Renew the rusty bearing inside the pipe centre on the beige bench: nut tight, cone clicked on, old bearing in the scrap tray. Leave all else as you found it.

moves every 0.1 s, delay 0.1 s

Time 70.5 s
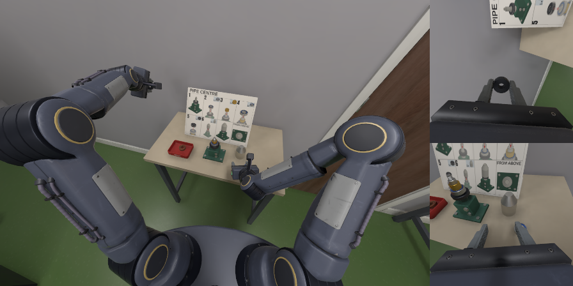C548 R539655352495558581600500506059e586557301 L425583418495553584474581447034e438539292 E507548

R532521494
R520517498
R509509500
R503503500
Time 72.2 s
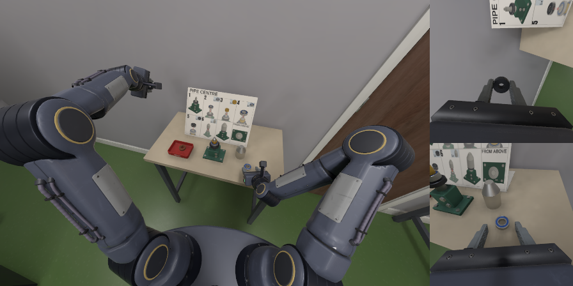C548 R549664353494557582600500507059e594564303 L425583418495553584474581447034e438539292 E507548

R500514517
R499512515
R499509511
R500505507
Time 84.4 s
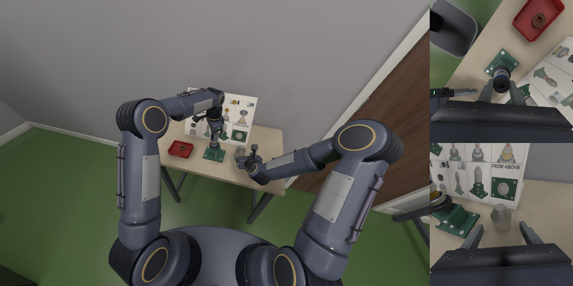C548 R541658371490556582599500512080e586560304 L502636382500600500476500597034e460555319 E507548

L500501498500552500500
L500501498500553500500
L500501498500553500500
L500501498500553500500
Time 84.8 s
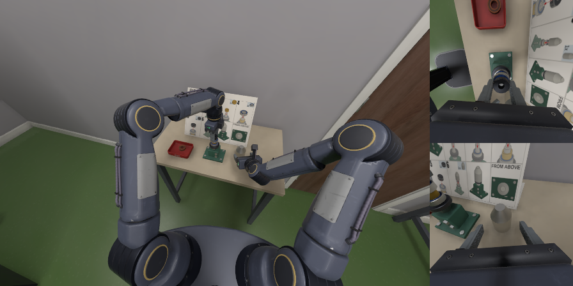C548 R541658371490556582599500512080e586560304 L502636382500600500550500587034e456557321 E507548

L500501498500552500500
L500501499500550500510
L500501499500531500500
L500501499500513500500
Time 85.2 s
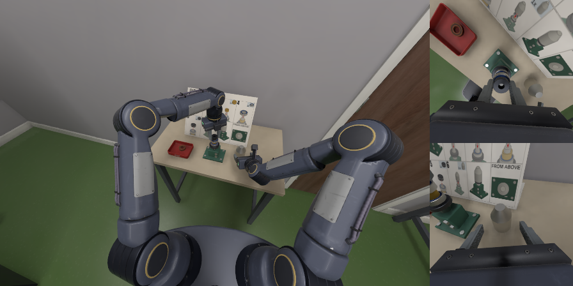C548 R541658371490556582599500512080e586560304 L502636382500600500594500534034e453560324 E507548

hold
L499499499500497500500
L499499498500477500500
L499499498501455500500
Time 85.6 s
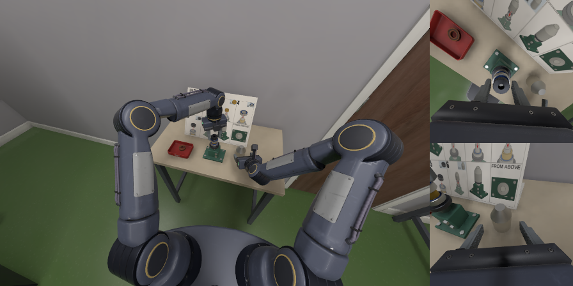C548 R541658371490556582599500512080e586560304 L502637382500600499594500534044e452560324 E507548

L500499499501444500500
L500499499500443500500
L500499499500443500500
L500499499500443500500
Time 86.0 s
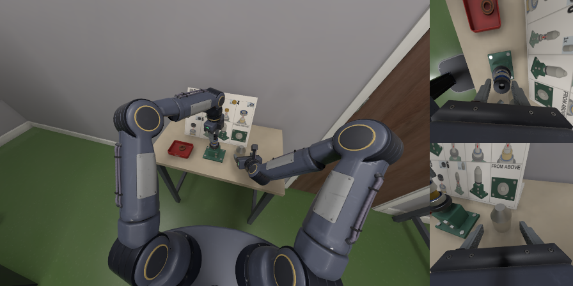C548 R541658371490556582599500512080e586560304 L502637382500600500532500595044e457557321 E507548

L500499499500442500500
L499499500500442500500
L499498499500443500500
L500499499500442500500
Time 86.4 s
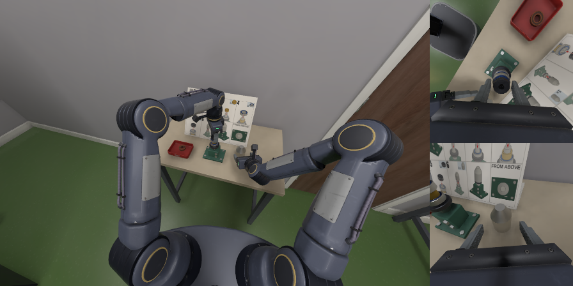C548 R541658371490556582599500512080e586560304 L502637382500600500460500592044e460555319 E507548

L500499499500443500500
L500499499500443500500
L499499499500443500500
L500499499500442500500
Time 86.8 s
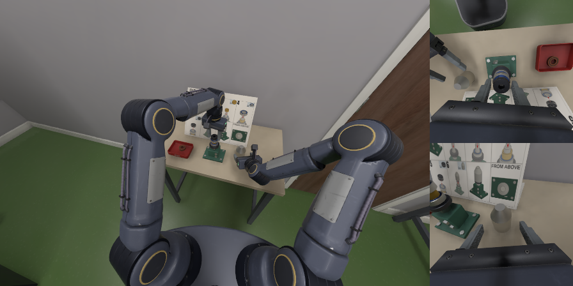C548 R541658371490556582599500512080e586560304 L502636382500600500405500532044e465553317 E507548

L500499499500443500500
L500499499500443500500
L499500499500444500500
L499499499500442500500
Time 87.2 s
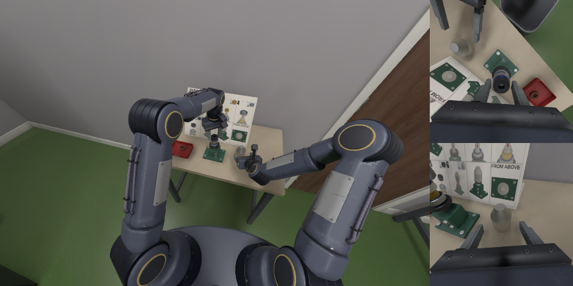C548 R541658371490556582599500512080e586560304 L502636382500600500412500452044e471552314 E507548

L500499499500442500500
L500499499500444500500
L499499499500444500500
L499499499500444500500
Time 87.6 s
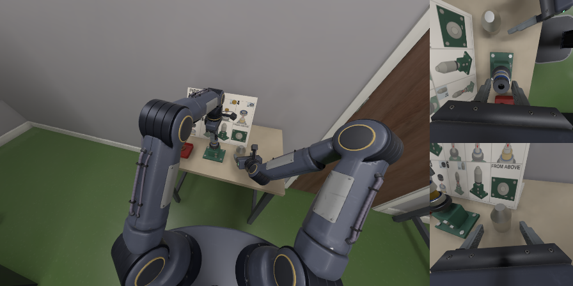C548 R541658371490556582599500512080e586560304 L502636382500600500477500403044e477552312 E507548

L500499499500442500500
L500499499500443500500
L499499499500442500500
L499499499500446501500
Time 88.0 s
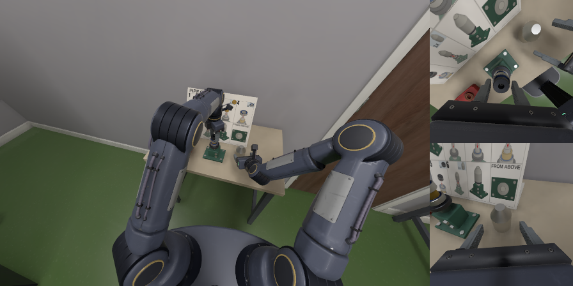C548 R541658371490556582599500512080e586560304 L502636382500600500557499418044e483553310 E507548

L499500499500466501500
L500499499501487500500
hold
L500499499500501500479
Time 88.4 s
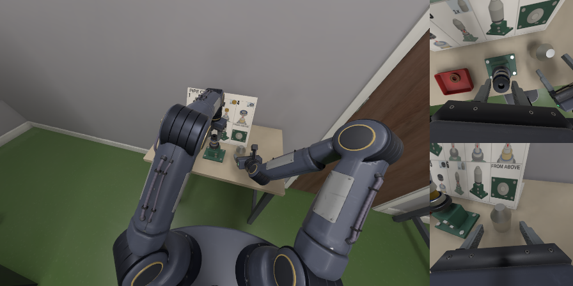C548 R541658371490556582599500512080e586560304 L502636382500600500585500448044e487554308 E507548

hold
L499500499
hold
hold
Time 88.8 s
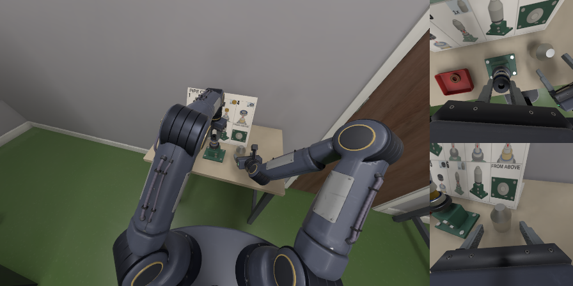C548 R541658371490556582599500512080e586560304 L502636382500600500585500447035e487554308 E507548

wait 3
L500499498500523500500
L499499498500546500500
L499500498500557500500
L499500498500557500500
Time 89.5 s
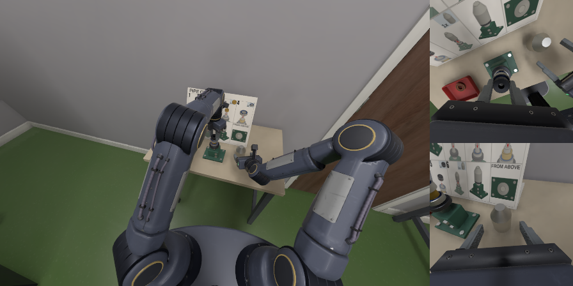C548 R541658371490556582599500512080e586560304 L502636382500600500564500423035e485553309 E507548

L499500498500558500500
L499500498500558500500
L499499499500557500500
L499499499500558500500
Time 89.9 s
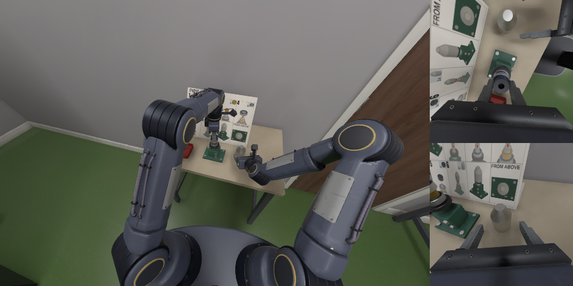C548 R541658371490556582599500512080e586560304 L502636382500600500487500401035e478552311 E507548

L499499499500558500500
L499499499500558500500
L499499499499558500500
L500499499499558500500
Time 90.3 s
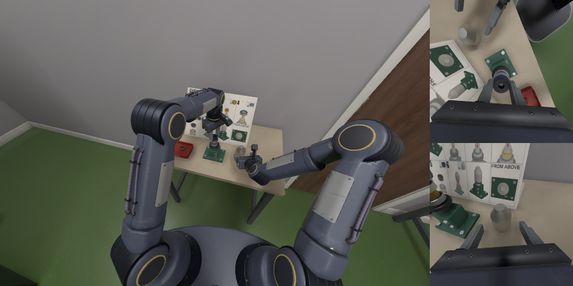C548 R541658371490556582599500512080e586560304 L502636382500600500417500444035e472552314 E507548

L500499499500558500500
L500499499500556500500
L499499499500558500500
L500499499500557500500
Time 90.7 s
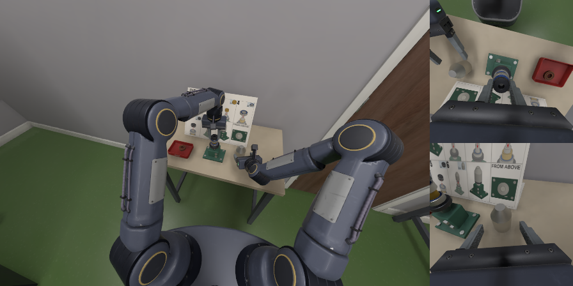C548 R541658371490556582599500512080e586560304 L502636382500600500403500524035e466553316 E507548

L500499499500557500500
L500499499500558500500
L500499499500556500500
L500499499500557500500
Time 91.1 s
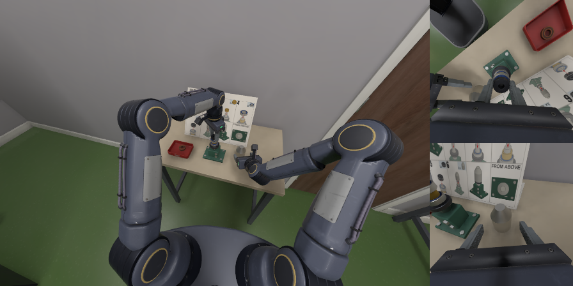C548 R541658371490556582599500512080e586560304 L502636382500600500453500588035e461555319 E507548

L500499498500557500500
L500499498500558500500
L500499498500558500500
L500499498500557500500
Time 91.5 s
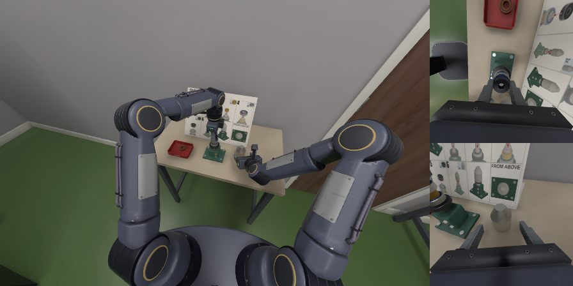C548 R541658371490556582599500512080e586560304 L502636382500600500534500594035e456557321 E507548

L500499498500557500500
L500499498500553500510
L500499498500535500500
L500499498500513500500
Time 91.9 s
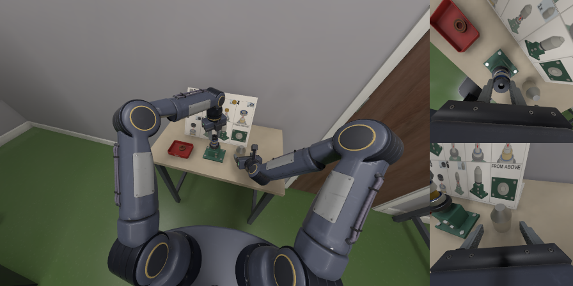C548 R541658371490556582599500512080e586560304 L502636382500600500592500540035e452560323 E507548

L499500499
L499500500500496500500
L499500500500476500500
L500499499500455500500
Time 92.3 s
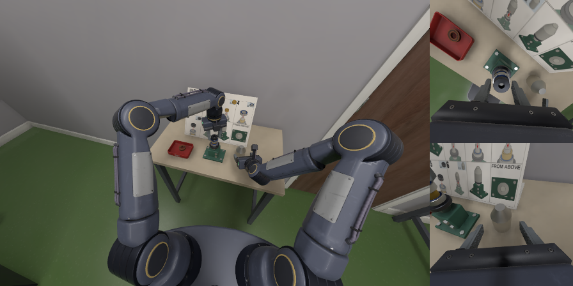C548 R541658371490556582599500512080e586560304 L502636382500600500595500531045e452560324 E507548

L500499499500446500500
L500499499500443500500
L500499499500443500500
L500499499500443500500
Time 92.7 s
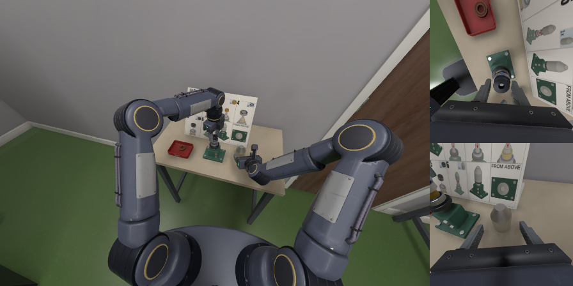C548 R541658371490556582599500512080e586560304 L502636382500600500551500586045e456558322 E507548

L500499499500442500500
L499499499500442500500
L499499499500444500500
L500499498500443500500
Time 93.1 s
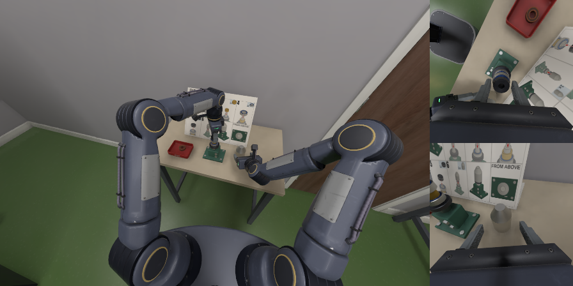C548 R541658371490556582599500512080e586560304 L502636382500600500470500595045e460555319 E507548

L500499499500442500500
L500499499500443500500
L500500499500442500500
L500500499500443500500
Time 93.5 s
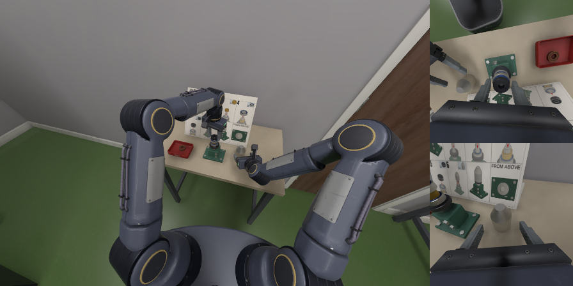C548 R541658371490556582599500512080e586560304 L502636382500600500409500541045e465554317 E507548

L499500499500442500500
L499499499500443500500
L499499499500443500500
L500499499500444500500
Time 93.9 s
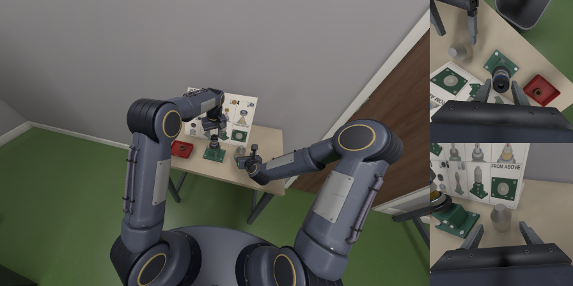C548 R541658371490556582599500512080e586560304 L502636382500600500408500460045e470552314 E507548

L500499499500443500500
L500499499500442500500
L499499499500443500500
L499500499500443500500
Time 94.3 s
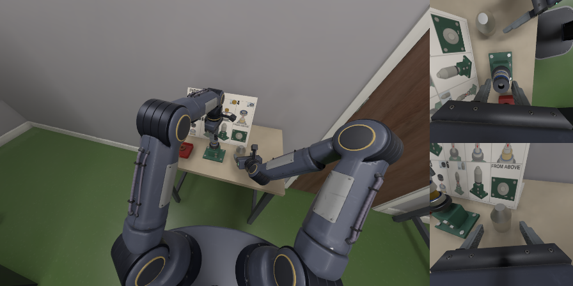C548 R541658371490556582599500512080e586560304 L502636382500600500468500405045e476552312 E507548

L500500499500444500500
L500499499500444500500
L500499499500443500500
L499499499500447500500
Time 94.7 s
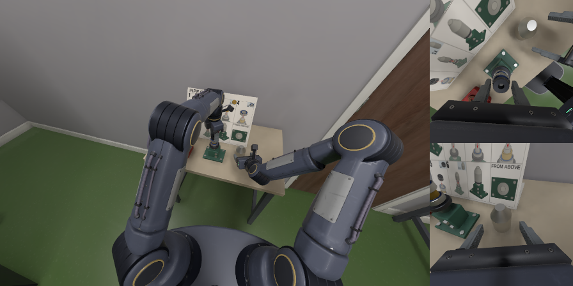C548 R541658371490556582599500512080e586560304 L502636382500600500549500413045e483553310 E507548

L499500499500465501500
hold
hold
L499499499500500500478
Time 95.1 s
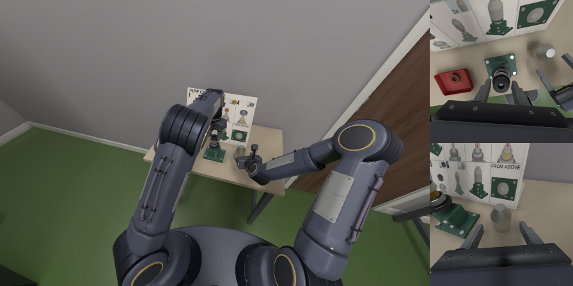C548 R541658371490556582599500512080e586560304 L502637382500600500585500448045e487554309 E507548

hold
hold
hold
hold
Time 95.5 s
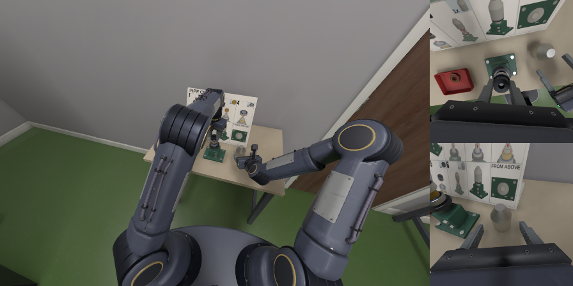C548 R541658371490556582599500512080e586560304 L502636382500600500585500448034e487554309 E507548

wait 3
L500499499500524500500
L500499499500547500500
L500499499500556499500
L500499499500558499500
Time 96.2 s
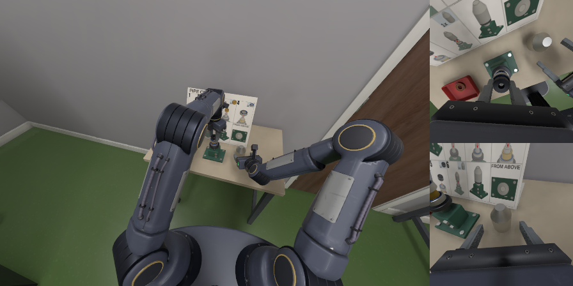C548 R541658371490556582599500512080e586560304 L502636382499600500564500423034e485553310 E507548

L500499499500558499500
L500499499500556499500
L500499499500557499500
L500499498500558500500
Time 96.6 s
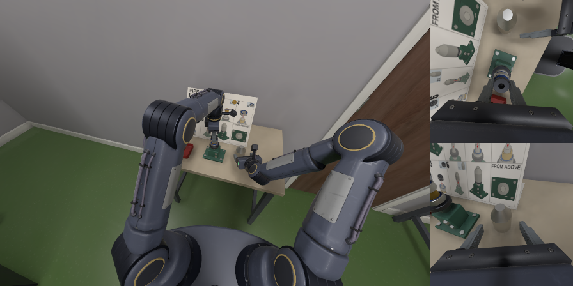C548 R541658371490556582599500512080e586560304 L502637382500600500486500401034e478552312 E507548

L500499498500557500500
L500499498500557500500
L500499498499557500500
L500499498499557500500
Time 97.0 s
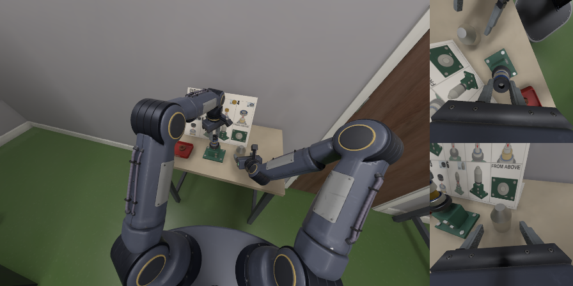C548 R541658371490556582599500512080e586560304 L502637382500600501417500444034e472552314 E507548

L500499498499557500500
L500499498500558500500
L500499498500557500500
L499499498500557500500
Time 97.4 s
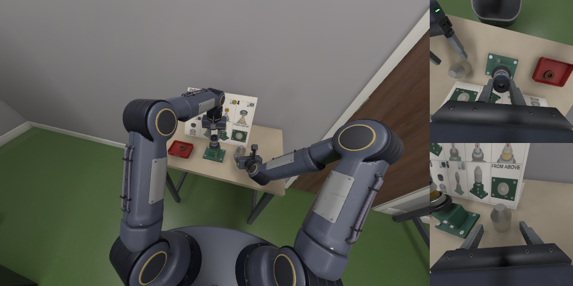C548 R541658371490556582599500512080e586560304 L502637382500600500403500524034e466553316 E507548

L499499498499557500500
L499499498500557500500
L499499498500558500500
L499499498500557500500
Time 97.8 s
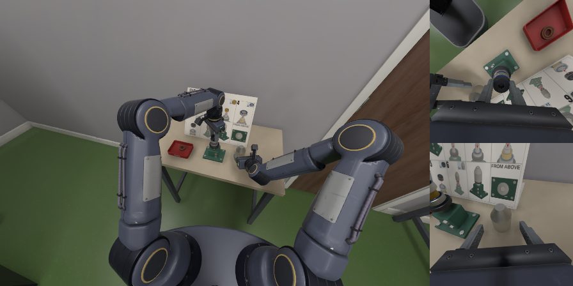C548 R541658371490556582599500512080e586560304 L502637382500600500453500588034e460555319 E507548

L499499498500557500500
L499499498500558500500
L499499498500557500500
L499499499500558500500
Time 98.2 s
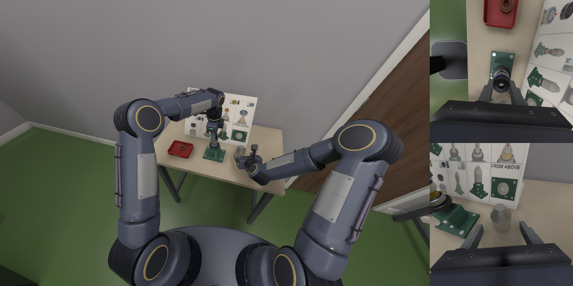C548 R541658371490556582599500512080e586560304 L502637382500600500533500594034e456557321 E507548

L499499499500557500500
L499499499500554500510
L499499499500533500500
hold
